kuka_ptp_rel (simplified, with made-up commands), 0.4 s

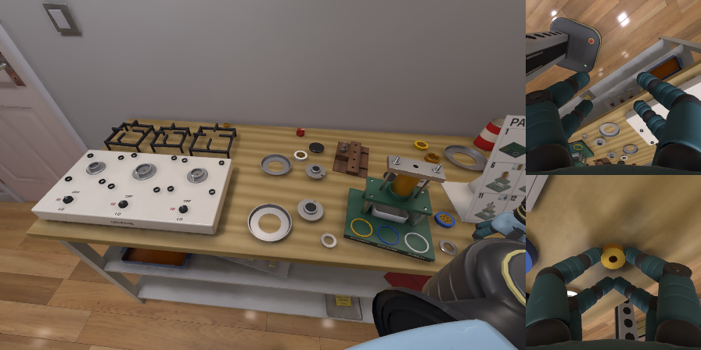R joints 88 115 -124 62 -68 63 -70, 88 -717 17, -1 9 -100, -98 -17 0, 20, tips 19 -18 130, 19 18 131, -19 6 126, -19 -6 126. L joints 116 70 -75 129 -56 113 87, 303 239 370, 0 0 -100, 94 33 0, 49, tips 19 33 131, 19 -33 131, -19 -33 131, -19 33 131. Torso joints 736. Base. Head -29 46. Camera 122 -40 612, 61 -33 -72, -48 -88 0

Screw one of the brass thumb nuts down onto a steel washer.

R: PTP_REL {A1 -2.26, A2 1.35, A3 4.01, A4 2.12, A5 -1.38, A6 1.56, A7 0.73}
R: GRIP(5.2)
L: PTP_REL {A1 0.00, A2 0.05, A3 0.01, A4 0.03, A5 0.00, A6 0.00, A7 -0.02}
L: GRIP(49.8)
